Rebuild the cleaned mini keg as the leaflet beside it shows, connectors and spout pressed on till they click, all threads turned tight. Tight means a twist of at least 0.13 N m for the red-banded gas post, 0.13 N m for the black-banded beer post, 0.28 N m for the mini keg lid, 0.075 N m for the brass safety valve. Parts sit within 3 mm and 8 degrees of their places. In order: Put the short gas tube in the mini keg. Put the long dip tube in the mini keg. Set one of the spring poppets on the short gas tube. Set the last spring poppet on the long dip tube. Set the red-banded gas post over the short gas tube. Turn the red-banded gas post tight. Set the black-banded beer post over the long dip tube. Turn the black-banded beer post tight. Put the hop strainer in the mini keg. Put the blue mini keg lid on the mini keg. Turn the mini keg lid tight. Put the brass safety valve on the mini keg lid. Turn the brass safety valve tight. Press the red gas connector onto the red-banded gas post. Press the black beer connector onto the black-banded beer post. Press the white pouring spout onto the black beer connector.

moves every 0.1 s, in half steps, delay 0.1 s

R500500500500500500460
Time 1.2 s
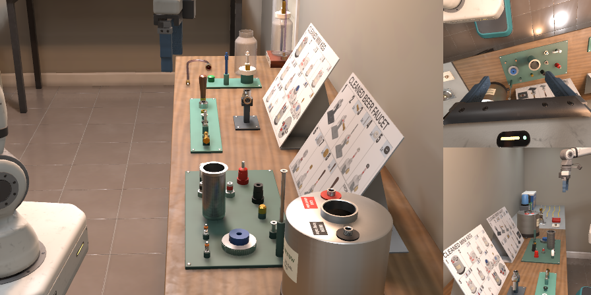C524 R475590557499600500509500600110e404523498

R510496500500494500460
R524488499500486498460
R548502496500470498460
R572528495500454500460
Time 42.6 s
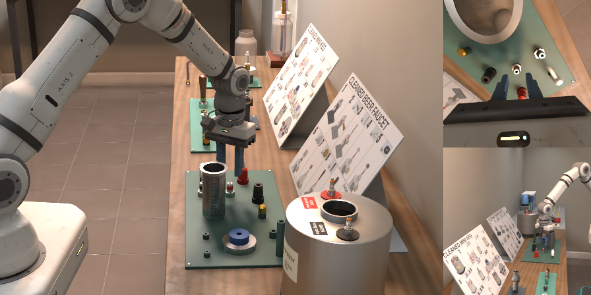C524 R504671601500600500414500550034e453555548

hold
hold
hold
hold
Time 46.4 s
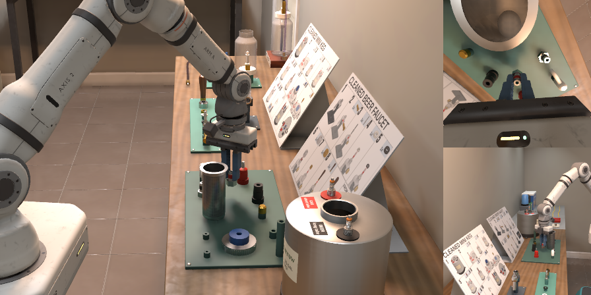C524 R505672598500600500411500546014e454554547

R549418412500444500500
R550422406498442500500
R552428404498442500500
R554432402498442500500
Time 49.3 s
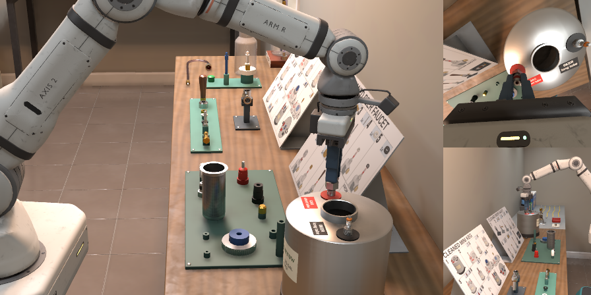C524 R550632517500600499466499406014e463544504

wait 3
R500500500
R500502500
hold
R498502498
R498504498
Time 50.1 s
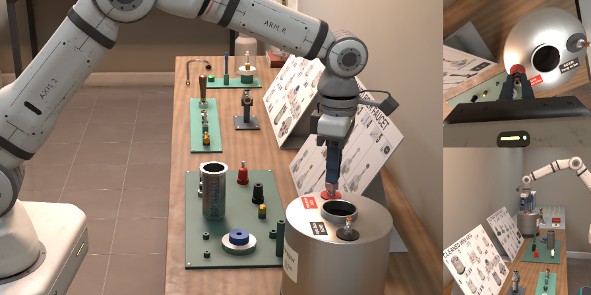C524 R550632517499600499466499406014e463544504

R500506500
R500508500
R500508500
R500508500
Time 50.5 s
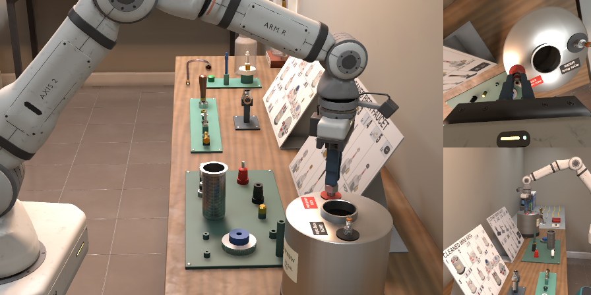C524 R550634517499600499466499406014e463545504

R500508500
R500500500
hold
hold
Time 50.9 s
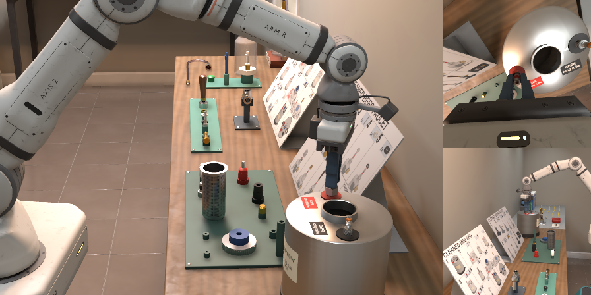C524 R550635517499600499466499406014e464545504

hold
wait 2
R500500502502544498500
R500502502502588498500
R500502502502608500500
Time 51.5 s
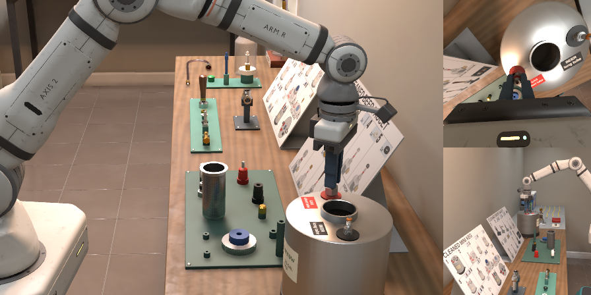C524 R550635516500600500447500415014e463545504

R500502502500608500500
R500502502500608498500
R500502502502610498500
R500502502502610498500
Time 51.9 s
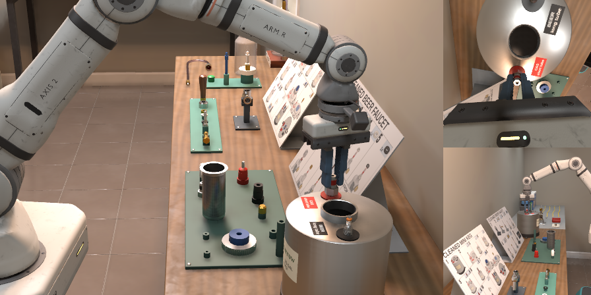C524 R550635516500600499403500477014e463545504

R500502502502610500500
R500502502502608500500
R500502502500608498500
R500502502500610498500
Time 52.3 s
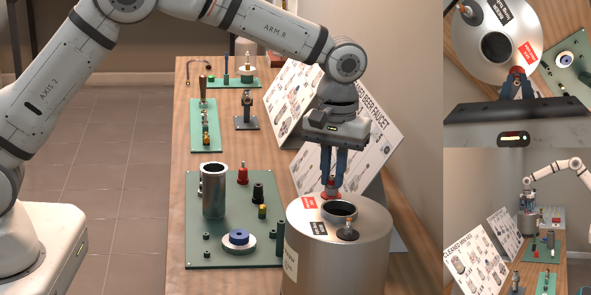C524 R550635516499600499415500553014e463545504

R500502502502610498500
R502502502502610498500
R502502502500608498500
R502502502500608500500
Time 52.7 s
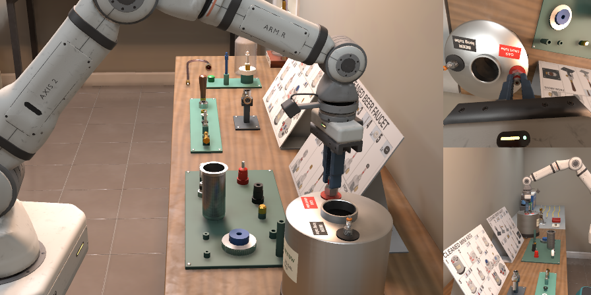C524 R550635517500600499478500598014e463545504

R502502502502610498500
R502502500500610498500
R502502500500610498500
R500502500500608498500
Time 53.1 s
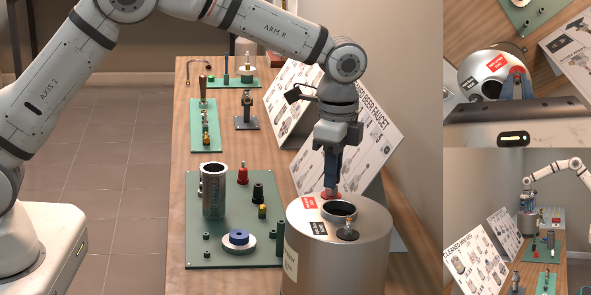C524 R550635517499600499554501584014e464545504

R500502500502608498500
R500502500502610498500
R500502500500610500500
R500502500500610500500
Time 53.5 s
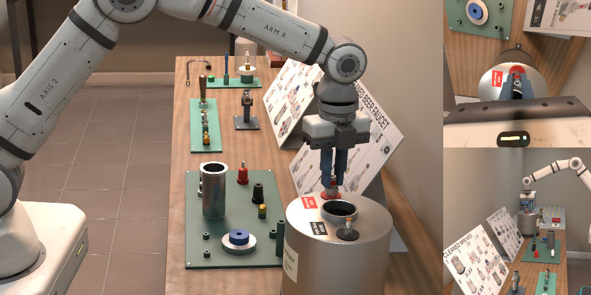C524 R550635517500600500598501521014e463545504

R500502500502610498500
R500502500502608498500
R500502500500608500500
R500502500500610500500
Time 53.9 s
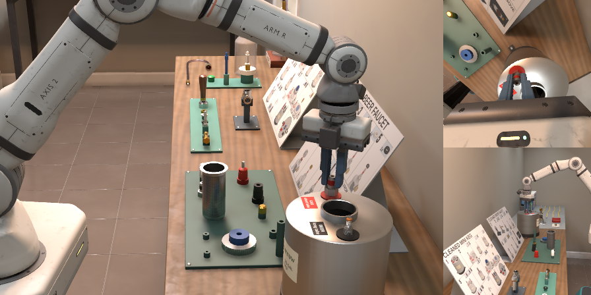C524 R550635517500600500584500446014e464545504

R500502500500602498500
R500502500500566498500
hold
R500502500500504500500
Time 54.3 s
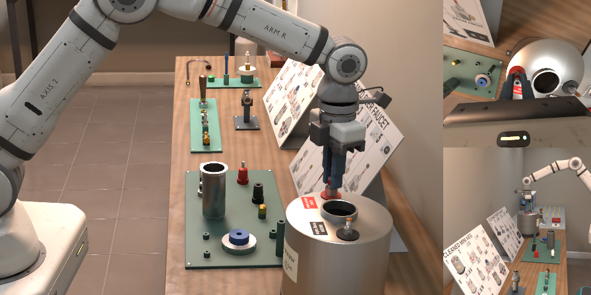C524 R550635517500600500539500408014e464545504

hold
hold
R500502500500500500510
R500502500500500500509
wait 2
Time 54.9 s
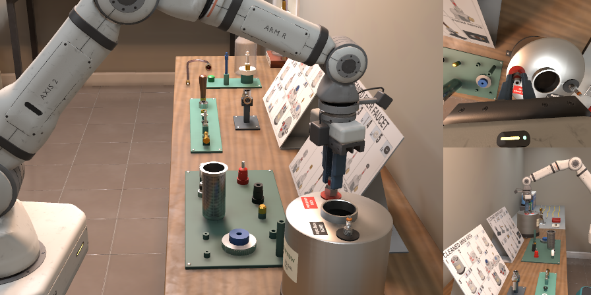C524 R550635517500600500539500408021e464545504

R498498500500492500500
R498498500500456500500
R500498500500416500500
R500500500500396500500
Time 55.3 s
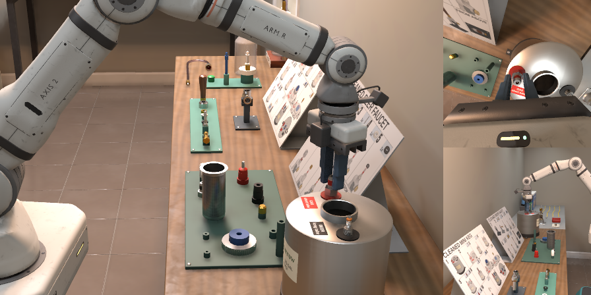C524 R550635517500600500557500418023e464545504

R500500500500394500500
R500500500500394500500
R500498500500392500500
R500500500498392502500
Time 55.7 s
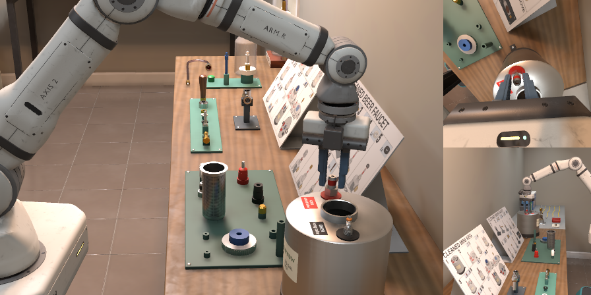C524 R550635517500600500598500481023e463545504

R500500500498394502500
R500500500500394500500
R498498500500392500500
R498498500500392500500
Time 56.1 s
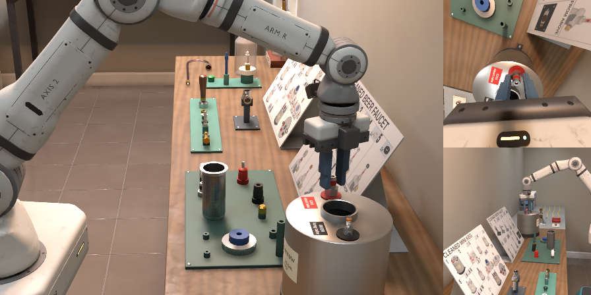C524 R550635517500600500584500555023e464545504

R500500500498392502500
R500500500498394500500
R500500500500394500500
R500500500500394500500
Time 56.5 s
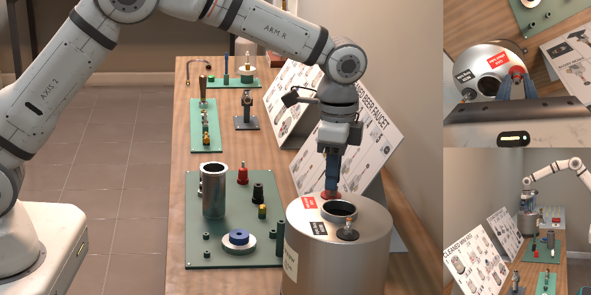C524 R550635517500600499521501598023e464545504

R500500500498392502500
R500500500498392502500
R500498500500392500500
R500500498500394500500
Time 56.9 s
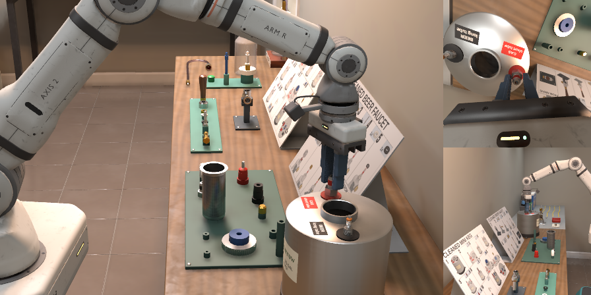C524 R550635517500600499446500584023e464545504

R500500500500394500500
R500500502498392500500
R500500500498392500500
R498498500500394500500
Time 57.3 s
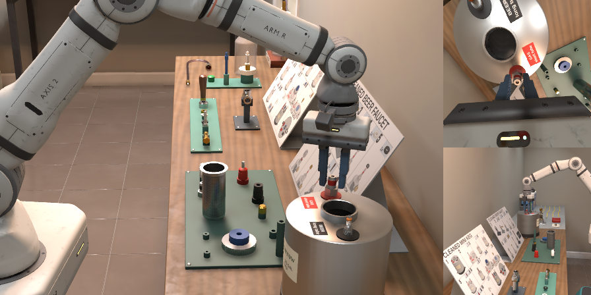C524 R550635517500600499403500522023e463545504

R500500500500400502500
R500500500500436500500
R500500500500476500500
R498498500500496500500
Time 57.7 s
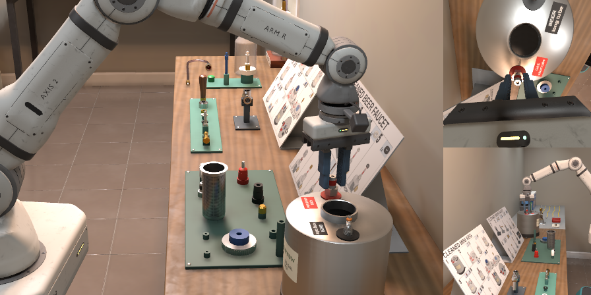C524 R550635517500600500406500466023e464545504

R500498500500500500485
R500500500
hold
hold
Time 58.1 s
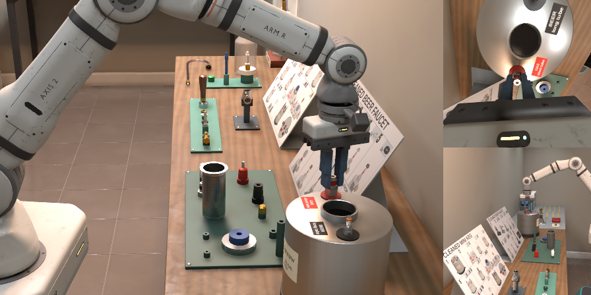C524 R550635517500600500406500466015e463545504

R500500500500508500500
R500500500500544500500
R500500500500582500500
R500500500500602498500
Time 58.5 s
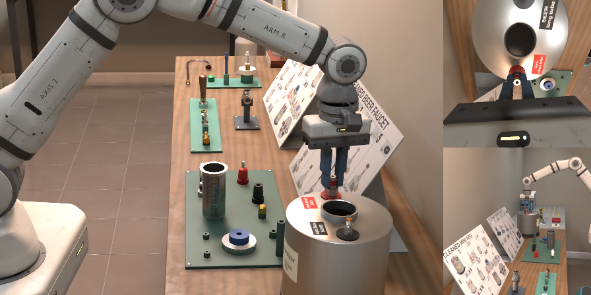C524 R550635517500600500401500486014e463545504

R500500500500606498500
R500500500500606500500
R500500500500608498500
R500500500500608498500
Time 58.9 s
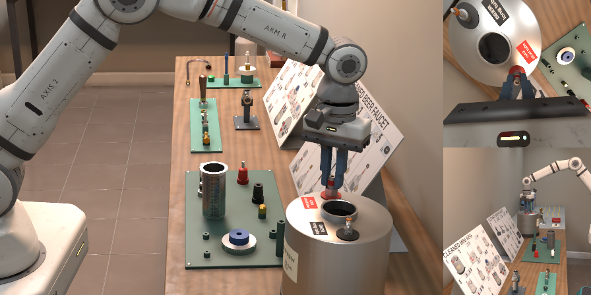C524 R550635517499600499419500558014e464545504

R500500500502608498500
R500500500502606498500
R500500500500606500500
R498500500500608500500
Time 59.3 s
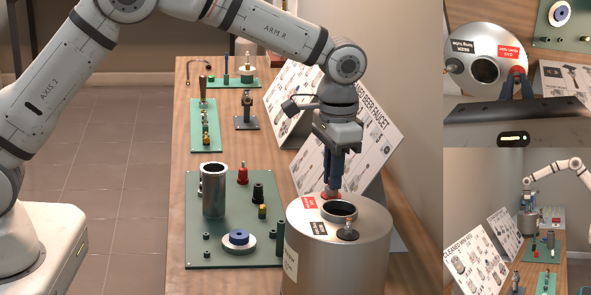C524 R550635517500600500483500599014e464545504

R498500500500608498500
R498500502500606498500
R498500502502606500500
R498500502502608500500
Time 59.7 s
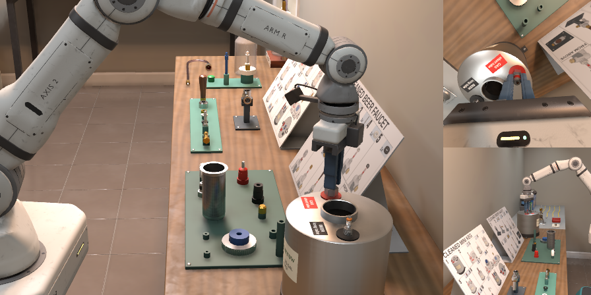C524 R550635516500600499557501582014e464545504

R500500502502608500500
R500500502502606500500
R500500502500606498500
R500500502500608498500
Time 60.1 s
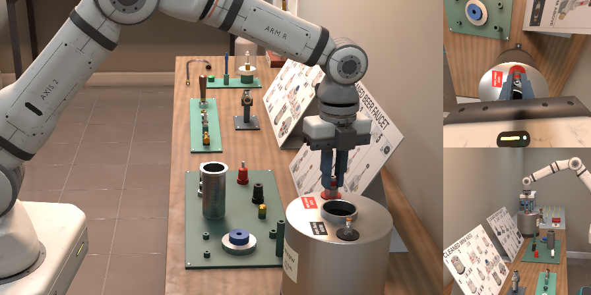C524 R550635516499600500598501519014e464545504

R500500502502608498500
R500500502502608498500
R500500502502608498500
R500500502500606498500
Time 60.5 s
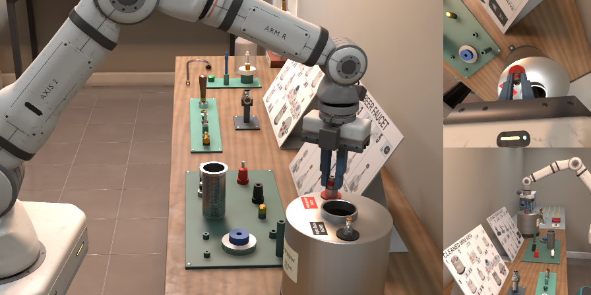C524 R550635516499600500583501444014e464545504

R500500502500600498500
R502500502500564498500
hold
R502500502500504500500
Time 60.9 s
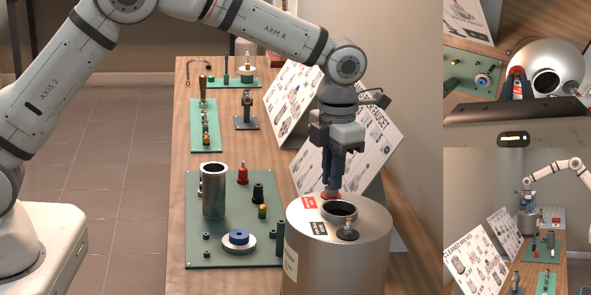C524 R550635517499600500540500408014e464545504

hold
hold
R500500500500500500500
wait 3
R500500500500500500510
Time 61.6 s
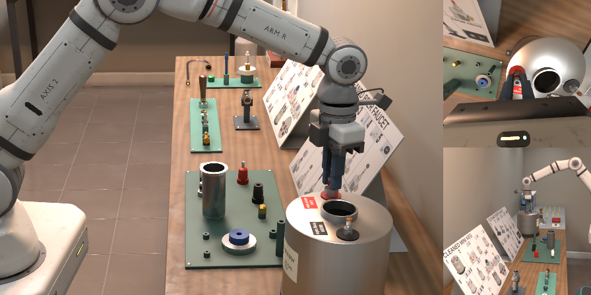C524 R550635517499600500539500408014e464545504

R500500500500500500509
hold
hold
R500500500500496500500
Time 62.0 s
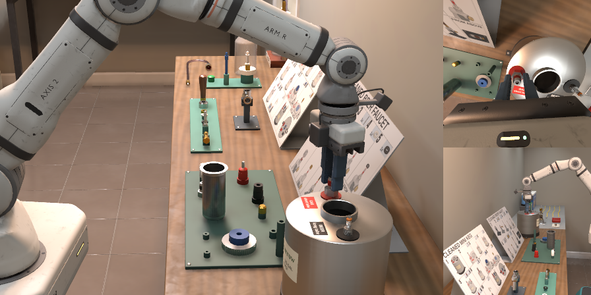C524 R550636517499600500539500408023e464545504

R500500500500464500500
R500498502500422500500
R500498502500398500500
R500498500500394500500
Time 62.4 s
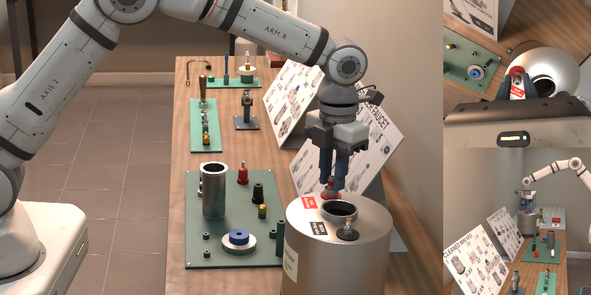C524 R550635517499600500569500428023e464545504

R500500500500394500500
R500500500500394500500
R500500500500392500500
R500500500500392500500
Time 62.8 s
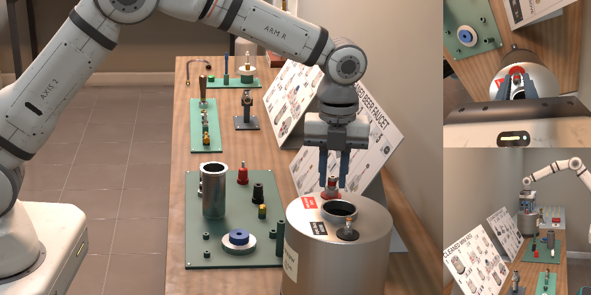C524 R550635517500600500600500496023e464545504

R500500500498394500500
R500500500498394502500
R498500500498392502500
R500500498500392500500
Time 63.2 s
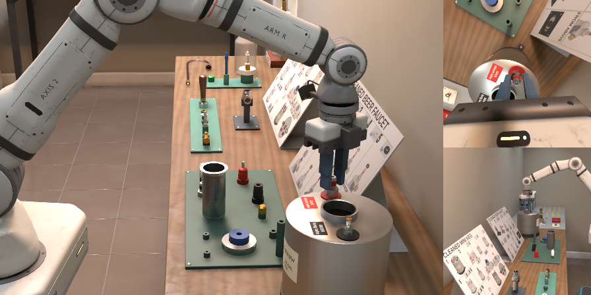C524 R550636517499600499574501567023e464545504

R500498498500394500500
R500498500500394502500
R500500500498392502500
R500500500500392500500
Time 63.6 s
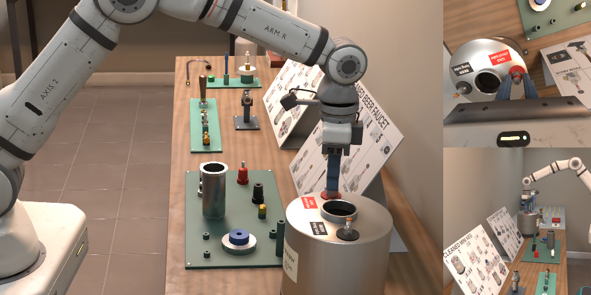C524 R550635517499600500506500600023e464545504

R498498500500392500500
R498498500500394500500
R500500500498394500500
R500500500498394500500
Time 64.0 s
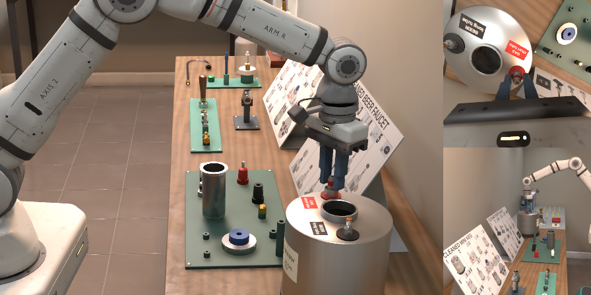C524 R550635517500600500434500575023e463545504

R500500500500392500500
R500500500500392502500
R500500500498392500500
R500500500498396500500
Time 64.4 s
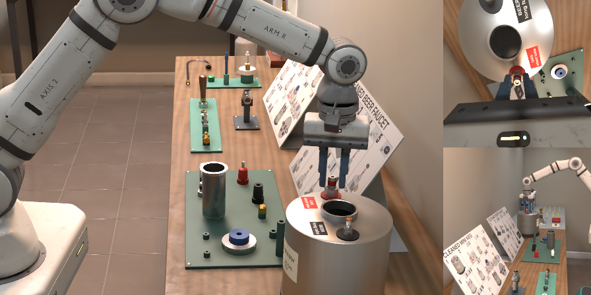C524 R550635517500600500400500507023e464545504

R498498500500428500500
R500500500500470500500
R500500500500494500500
R500500500500500500485
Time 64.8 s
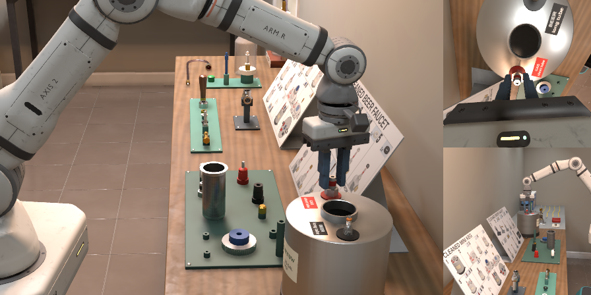C524 R550636517500600500406500466023e463545504

hold
hold
hold
hold
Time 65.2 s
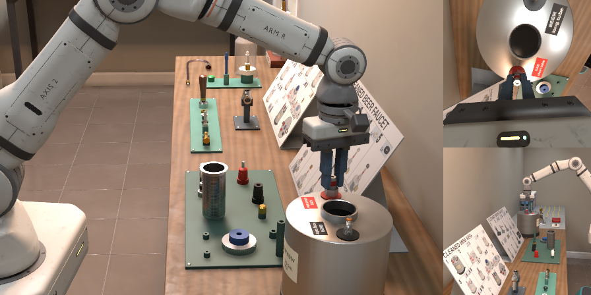C524 R550635517500600500406500466015e463545504

hold
R500500502500502500500
R500500502500534500500
R500500502500576500500
R500500502500602500500
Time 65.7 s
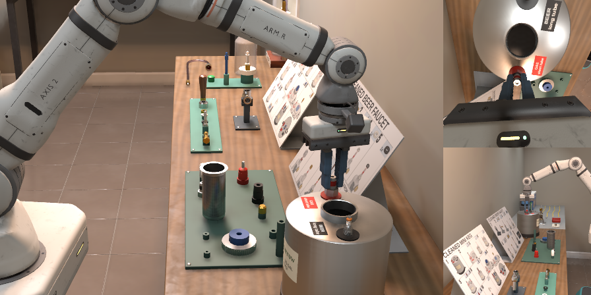C524 R550635517500600499402500482014e464545504

R500500502502608498500
R500500502502608498500
R500500502502608498500
R500500502500608500500
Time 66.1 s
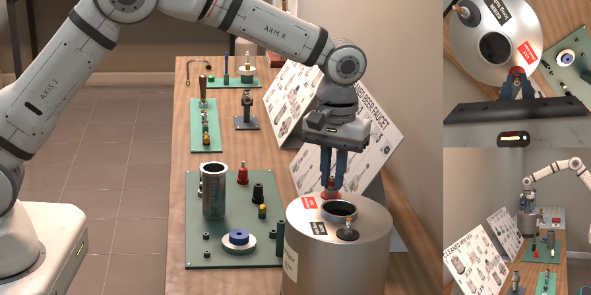C524 R550636517500600499417500555014e464545504

R500500502500606500500
R500500502500606498500
R500500502500608498500
R500500502502608498500
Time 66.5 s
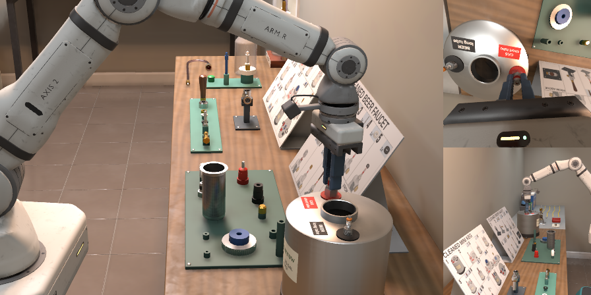C524 R550636517499600499479501598014e464545504

R500500502502606498500
R500500500500606498500
R500500500500608500500
R500500500502608500500
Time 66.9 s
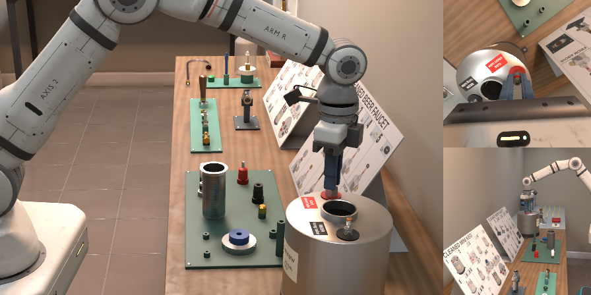C524 R550636517499600499553501584014e464545504

R500500502500608498500
R500500502500608498500
R500500500502606498500
R500500502502606498500
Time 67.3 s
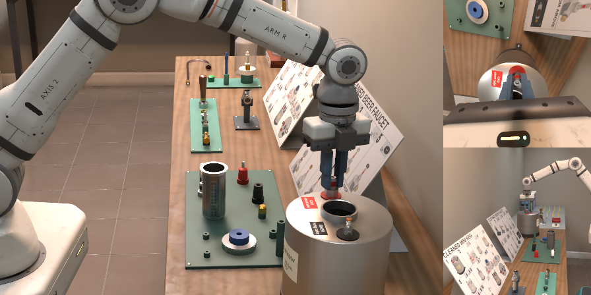C524 R550636517499600499597501522014e464545504

R500500502502608498500
R500500500500608500500
R500500500500606498500
R500500500500606498500
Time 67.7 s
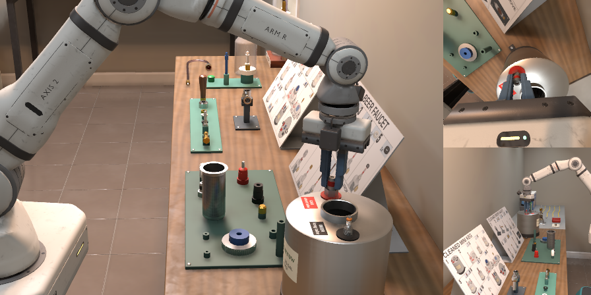C524 R550636517499600500580500440014e464545504

R500500502502604498500
R500500502500574498500
R500500502500532500500
hold
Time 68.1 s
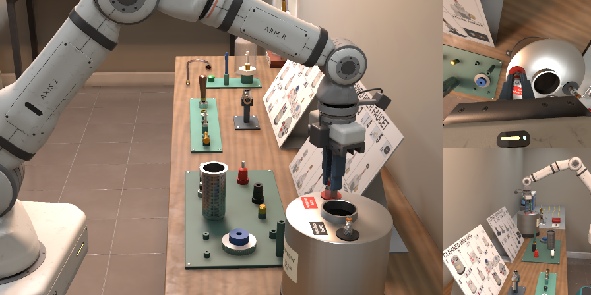C524 R550636517500600500540500408014e464545504

hold
R500500502500500500510
R500500502500500500509
hold
hold
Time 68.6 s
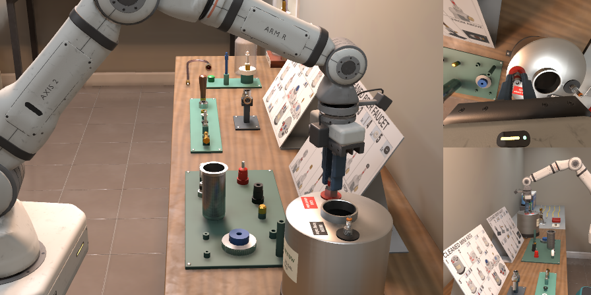C524 R550636517500600500539500408022e464545504

R500498498500482500500
R500498498500444500500
R500498500500410500500
R500500500500394500500
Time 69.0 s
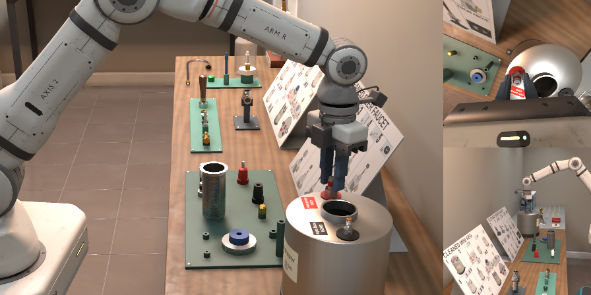C524 R550636517500600500561500421023e464545504

R498500500500392500500
R498500500500394500500
R500500500498394500500
R500500500498392502500
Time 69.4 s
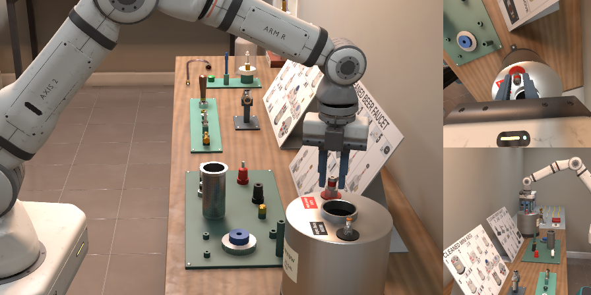C524 R550636517500600500600500496023e464545504

R500500500500392502500
R500500500500394502500
R500498498500394500500
R500498500500392500500
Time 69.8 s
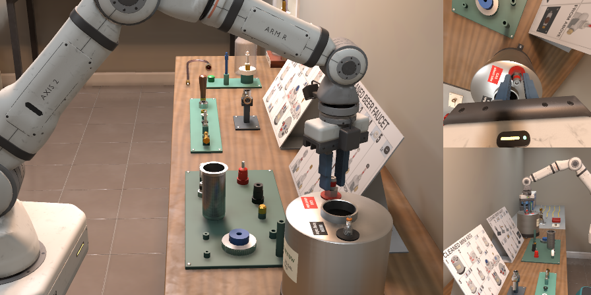C524 R550636517499600500574501567023e464545504

R500500500500392500500
R500500500498394500500
R498500500498394500500
R498498500498392500500
